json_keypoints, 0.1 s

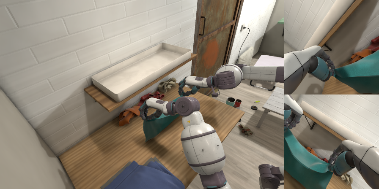R 714 -189 232, 44 -13 -89, 85 -26 46, 2, tips 22 51 151, 31 73 155, 5 74 154. L 874 59 240, 49 10 -87, -84 31 -44, 0, tips 22 -53 151, 30 -72 155, 6 -66 152. Base. Camera 650 599 844, 31 -73 -61, -94 -32 -11
{"right": {"points": [661.1, -173.0, 337.9, 705.1, -186.4, 226.5, 723.7, -192.0, 236.7], "thumb": [22.2, 51.2, 151.2], "index": [30.8, 73.3, 154.8], "middle": [5.4, 73.8, 154.0]}, "left": {"points": [814.9, 47.6, 344.1, 865.2, 62.2, 235.7, 882.0, 55.9, 244.5], "thumb": [22.0, -53.3, 150.7], "index": [30.4, -71.6, 154.9], "middle": [5.8, -65.8, 152.4]}, "base": [0.0, 0.0, 0.000]}

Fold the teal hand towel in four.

{"right": {"points": [660.7, -172.3, 337.9, 705.8, -185.9, 227.1, 722.7, -191.1, 236.4], "thumb": [25.7, 78.4, 138.6], "index": [28.9, 51.8, 146.0], "middle": [6.5, 64.8, 149.5]}, "left": {"points": [814.6, 48.3, 344.0, 865.1, 63.0, 235.6, 881.9, 56.7, 244.5], "thumb": [25.1, -78.7, 138.9], "index": [29.0, -48.5, 144.8], "middle": [6.0, -60.2, 149.3]}, "base": [-47.0, 1.7, -0.041]}
